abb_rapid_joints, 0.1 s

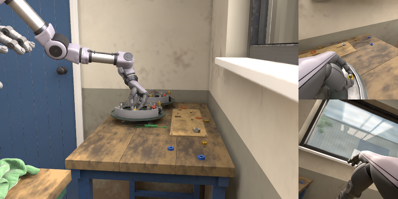R joints -37 8 140 6 -20 19, 381 -256 310, 70 26 -67, 71 -17 68, 96, tips 15 -12 123, 26 105 124, 5 106 125, -16 106 122, -40 102 103. L joints 25 27 55 61 -67 -21, 533 406 72, -19 -45 -87, -98 13 14, 3, tips 15 -34 124, 21 -57 125, 5 -45 63, -12 -42 56, -28 -40 51. Torso joints 618. Base. Camera 716 -780 346, -10 98 -19, 99 10 0
T_ROB_R: MoveAbsJ [-37.2,8.2,140.3,5.8,-19.8,18.8], vmax, fine, tool0;
T_ROB_R: g_MoveTo 96.0;
T_ROB_R: Set_thumb [15.0,-12.1,123.1];
T_ROB_R: Set_index [25.9,105.4,124.4];
T_ROB_R: Set_middle [5.0,106.3,125.3];
T_ROB_R: Set_ring [-16.1,106.2,121.7];
T_ROB_R: Set_little [-39.7,102.0,103.2];
T_ROB_L: MoveAbsJ [24.8,27.4,55.2,61.1,-66.8,-21.2], vmax, fine, tool0;
T_ROB_L: g_MoveTo 2.5;
T_ROB_L: Set_thumb [14.6,-33.6,124.1];
T_ROB_L: Set_index [21.4,-57.4,125.0];
T_ROB_L: Set_middle [5.0,-45.0,63.3];
T_ROB_L: Set_ring [-11.7,-42.2,56.3];
T_ROB_L: Set_little [-27.7,-39.8,50.9];
Set_torso [617.6];
Set_base [0.0,0.0,0.0];

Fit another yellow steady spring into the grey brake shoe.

T_ROB_L: g_MoveTo 0.4;
T_ROB_L: Set_thumb [15.1,-34.1,123.6];
T_ROB_L: Set_index [21.4,-56.9,124.5];
T_ROB_L: Set_middle [5.0,-45.0,63.2];
T_ROB_L: Set_ring [-11.7,-43.1,55.8];
T_ROB_L: Set_little [-27.3,-39.5,51.4];
Set_base [0.1,0.0,0.0];
